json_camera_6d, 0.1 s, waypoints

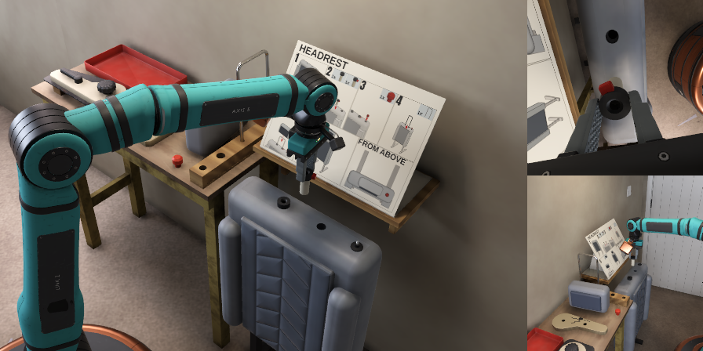R 100 -9 1433, -2 76 65, -56 53 -64, 32. Camera 1864, 1 -76 -65
{"arm": {"position": [0.100, -0.009, 1.433], "rotation": [0.828, 0.381, -0.411, -0.560, 0.531, -0.636], "gripper": 0.032}}

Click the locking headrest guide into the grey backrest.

{"arm": {"position": [0.140, 0.050, 1.432], "rotation": [0.649, 0.501, -0.573, -0.761, 0.416, -0.498], "gripper": 0.023}}
